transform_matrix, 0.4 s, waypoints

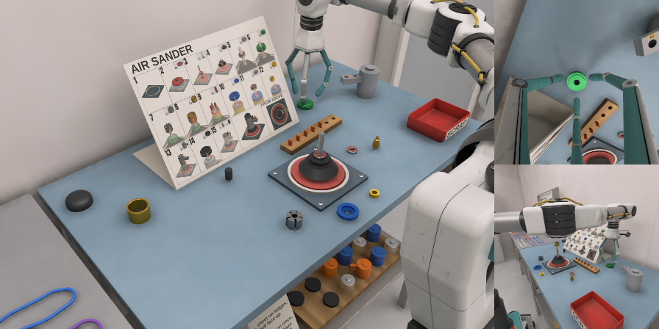R 694 -389 39, 0 0 -100, -100 -9 0, 60, tips 0 -36 200, 32 18 200, -31 18 200. Base. Camera -90 494 705, 60 -51 -62, -65 -76 -1
matrix: 0.091 -0.996 -0.003 0.694 -0.996 -0.091 0.001 -0.389 -0.001 0.003 -1.000 0.039; gripper: 0.060; thumb: 0.000 -0.036 0.200; index: 0.032 0.018 0.200; middle: -0.031 0.018 0.200
base: 0.000 0.000 0.000

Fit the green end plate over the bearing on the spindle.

matrix: 0.091 -0.996 -0.003 0.695 -0.996 -0.091 0.001 -0.389 -0.001 0.003 -1.000 0.015; gripper: 0.050; thumb: 0.000 -0.030 0.200; index: 0.027 0.016 0.200; middle: -0.026 0.015 0.200
